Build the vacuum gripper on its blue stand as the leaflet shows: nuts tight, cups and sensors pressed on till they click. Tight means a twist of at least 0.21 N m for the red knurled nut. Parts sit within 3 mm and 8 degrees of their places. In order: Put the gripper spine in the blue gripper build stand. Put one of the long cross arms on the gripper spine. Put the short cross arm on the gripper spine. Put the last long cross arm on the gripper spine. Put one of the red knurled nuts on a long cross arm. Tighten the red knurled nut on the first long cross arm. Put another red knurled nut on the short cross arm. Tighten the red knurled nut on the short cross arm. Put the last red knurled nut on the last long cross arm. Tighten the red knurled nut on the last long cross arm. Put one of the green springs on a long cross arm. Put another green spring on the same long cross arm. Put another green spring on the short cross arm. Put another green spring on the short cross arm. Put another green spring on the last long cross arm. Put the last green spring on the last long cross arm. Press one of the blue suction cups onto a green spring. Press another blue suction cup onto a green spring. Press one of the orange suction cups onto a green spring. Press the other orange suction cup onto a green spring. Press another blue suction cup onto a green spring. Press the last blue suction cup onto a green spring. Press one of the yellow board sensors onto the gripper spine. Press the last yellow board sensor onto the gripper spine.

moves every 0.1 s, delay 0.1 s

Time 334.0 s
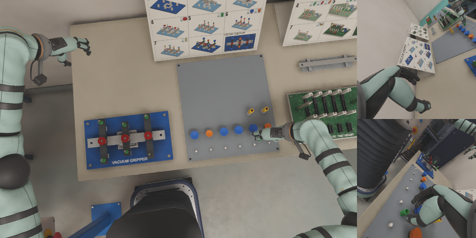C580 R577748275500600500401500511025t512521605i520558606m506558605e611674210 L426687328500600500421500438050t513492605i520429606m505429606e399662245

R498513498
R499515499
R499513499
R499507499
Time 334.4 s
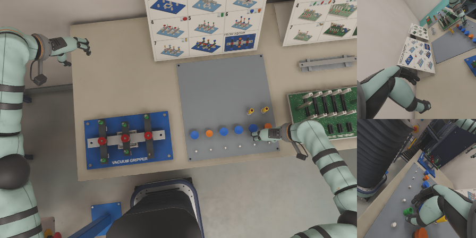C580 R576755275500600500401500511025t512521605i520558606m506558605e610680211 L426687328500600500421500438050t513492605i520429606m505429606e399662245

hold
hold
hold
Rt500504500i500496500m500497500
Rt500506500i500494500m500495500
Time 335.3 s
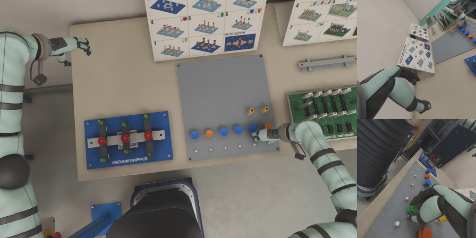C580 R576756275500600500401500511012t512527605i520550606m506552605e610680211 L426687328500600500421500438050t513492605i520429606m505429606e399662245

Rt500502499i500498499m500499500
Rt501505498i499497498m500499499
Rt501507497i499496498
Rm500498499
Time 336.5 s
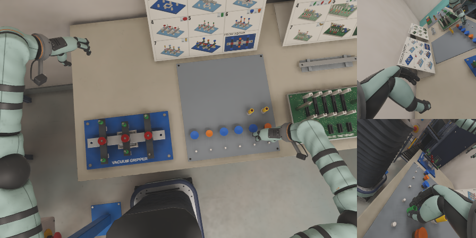C580 R576752275500600500401500510006t512529604i520548605m506549605e611677211 L426687328500600500421500438050t513492605i520429606m505429606e399662245

R465476494500490500500
R455486492500487500500t502509497m499498499
R452491492500486500500t502510497i499494498m499497499
R451491492500486501500t502508497i499495498m500498499
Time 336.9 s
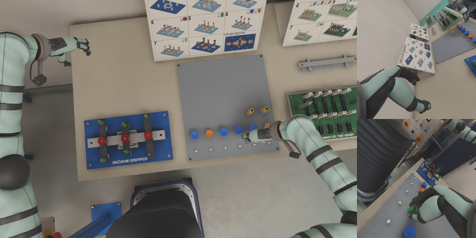C580 R559742273500600500400500493006t512530604i520548605m505549605e609676215 L426687328500600500421500438050t513492605i520429606m505429606e399662245

R451491491500486501500t502509497i498494498m500497499
R451491491500486500500t502507498m500498499
R451491491500486500500t501506498i498495498
R451491491500486501500
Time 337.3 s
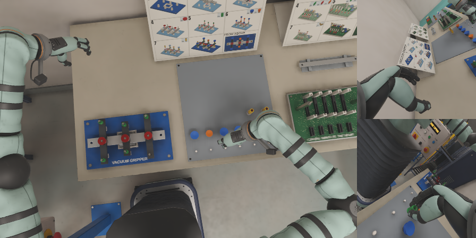C580 R540739270500600500403500474006t513530604i520548606m505549605e606681222 L426687328500600500421500438050t513492605i520429606m505429606e399662245

R451491491500486501500m500499499
R451491492500486500500
R451491491500486500500
R451491491500486501500t502508497i499494498m500498499
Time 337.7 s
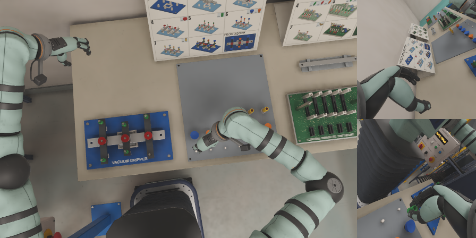C580 R518736266500600500411500454006t512530604i520548605m505549604e595688236 L426687328500600500421500438050t513492605i520429606m505429606e399662245

R452491491500486501500t502509497m500497499
R452491491500486500500
R452492492500486500500i499493498
R452494492501486501500
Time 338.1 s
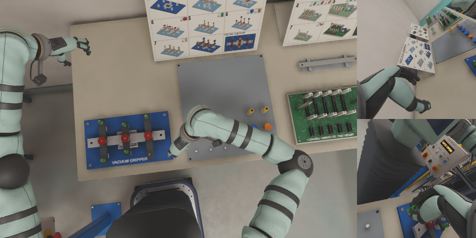C580 R497733263500600500424500435006t512530604i520548605m505549604e578692251 L426687328500600500421500438050t513492605i520429606m505429606e399662245

R456496492501488501500
R463499492500490501500
R475504494500493501500
R486507497501496501500
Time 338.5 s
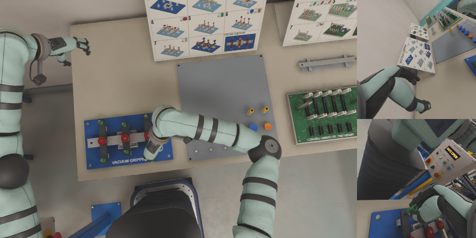C580 R476732260500600500439500421005t512530604i521548606m505549604e556694260 L425687328500600500421500438050t513492605i520429606m505429606e399662245

R495505499
R500501499500500500500t502507498i498494498m500498499
R501499499500500500500t502506499i498495498m500499500
hold
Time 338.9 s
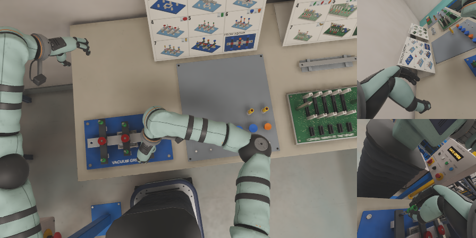C580 R473734260500600500441500419006t512530604i520548606m505549604e554695260 L425687328500600500421500438050t513492605i520429606m505429606e399662245

Ri499495498
R501501499
R501503499
R501505500
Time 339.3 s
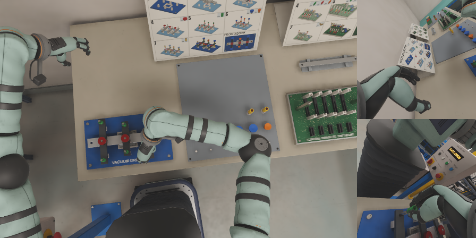C580 R473735260500600500441500419006t512530604i520548605m505549605e554696260 L425687328500600500421500438050t513492605i520429606m505429606e399662245

R500506499
R500508499
R500511499
R500512498
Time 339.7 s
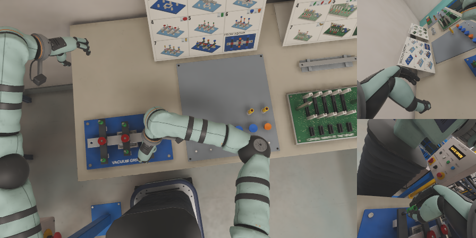C580 R473738260500600500441500419006t512530604i520548605m505549605e554697259 L425687328500600500421500438050t513492605i520429606m505429606e399662245

R501511499
R501509499
R500506499
R500503499
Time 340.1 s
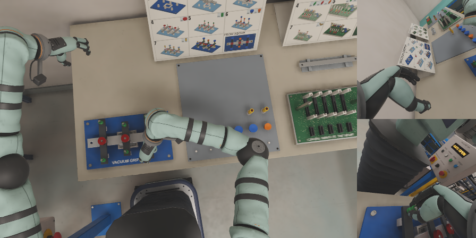C580 R473744260500600500441500419006t512530604i520548605m505549605e554701258 L425687328500600500421500438050t513492605i520429606m505429606e399662245

hold
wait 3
R501499499
hold
R501499499
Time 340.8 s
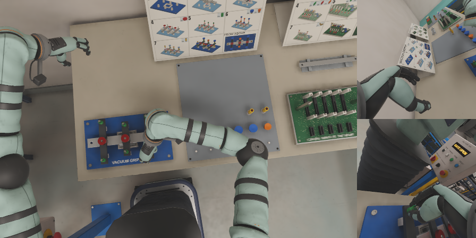C580 R473745260500600500441500419006t512530604i520548605m505549605e554701257 L425687328500600500421500438050t513492605i520429606m505429606e399662245

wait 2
Rt501503499i499497499m500499500
R501498499t500499500i500499500m500499500
Ri500501500m500501500
R501496499t500499500i500502500m500502500
R501487499t500498500i500503500m500503500
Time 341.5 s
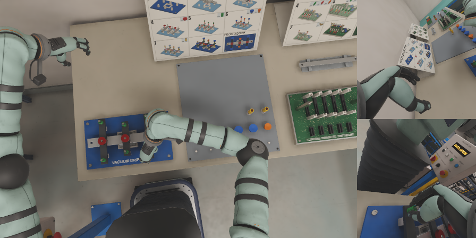C580 R474744260500600500441500419009t512528605i520549606m505550605e554701258 L425687328500600500421500438050t513492605i520429606m505429606e399662245

R503478500t500497500i500503500m500503500
R515475506t500492500i500509500m500509500
R529477512t501487500i500513500m500514500
R540489517t501486500i500514500m500514500
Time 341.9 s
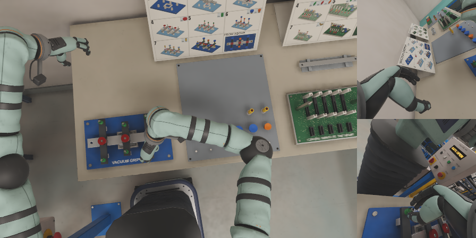C580 R477737261500600500441500419017t512525605i520553606m505554605e557696259 L425687328500600500421500438050t513492605i520429606m505429606e399662245

R546503520m500508500
R547511520t500495500
R546515520
R543517519
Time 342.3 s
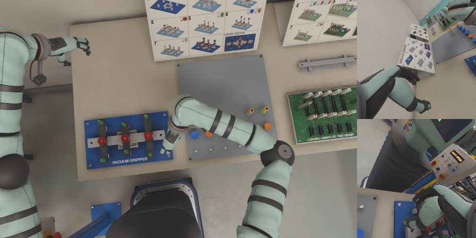C580 R496737270499600500441500419043t513512605i520567606m505567605e570693255 L426687328500600500421500438050t513492605i520429606m505429606e399662245

R539518517
R528517511
R516515506
R507508502
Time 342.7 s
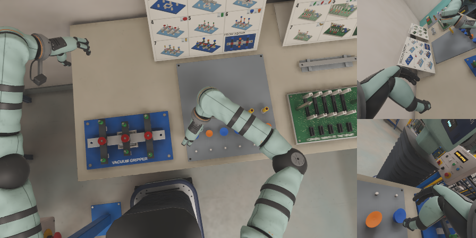C580 R513746278499600500441499419044t513511605i520567606m505567605e578695249 L426687328500600500421500438050t513492605i520429606m505429606e399662245

hold
hold
hold
hold
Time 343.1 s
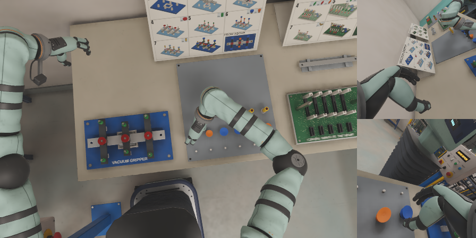C580 R515747278500600500441500419044t513511605i520567606m505567605e578695249 L426687328500600500421500438050t513492605i520429606m505429606e399662245

hold
R499499499
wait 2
R498505499
R498513498
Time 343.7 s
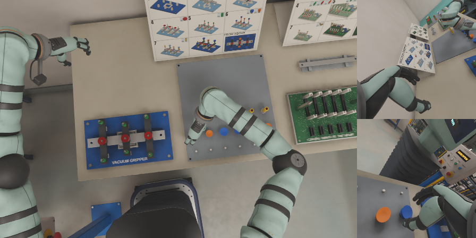C580 R514749278500600500441500419044t513511605i520567606m505567605e577696249 L426687328500600500421500438050t513492605i520429606m505429606e399662245

R499515498
R500513499
R500507499
hold
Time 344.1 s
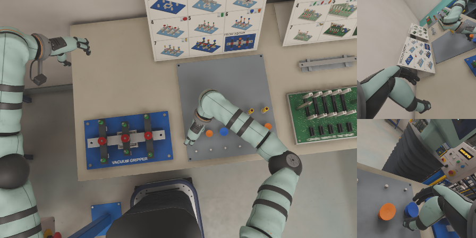C580 R514755278500600500441500419044t513511605i520567606m505567605e576699249 L426687328500600500421500438050t513492605i520429606m505429606e399662245

hold
hold
Rt500507500i500494500m500494500
Rt500513500i500488500m500489500
Rt500513500i500487500m500488500
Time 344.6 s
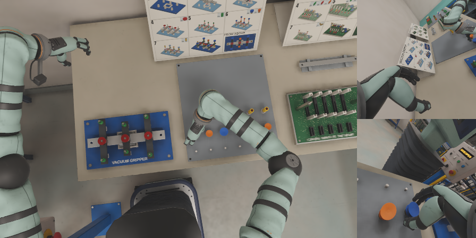C580 R514755278500600500441500419037t513514605i520564606m505564605e576699249 L426687328500600500421500438050t513492605i520429606m505429606e399662245

Rt500512500i500486500m500488500
Rt500504499i499496499m500497499
Rt502517495i498493497m500495497
Rt503528489i497489495m499491495
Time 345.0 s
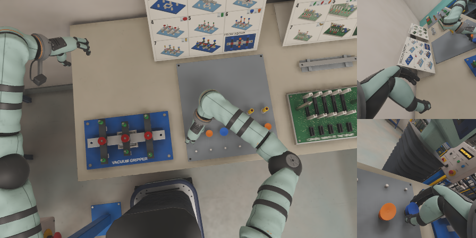C580 R514755278500600500441500419024t512520605i521556606m506557605e576699249 L425687328500600500421500438050t513492605i520429606m505429606e399662245

Rt504530487i498486494m499488494
Rt503530488i497482494m499485494
hold
hold
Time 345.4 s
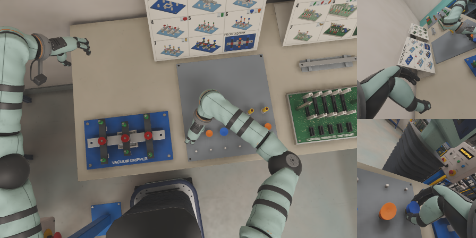C580 R514755278500600500441500419021t513523604i520557605m504556605e576699249 L426687328500600500421500438050t513492605i520429606m505429606e399662245

Ri498482494
hold
R499493499
R499483499
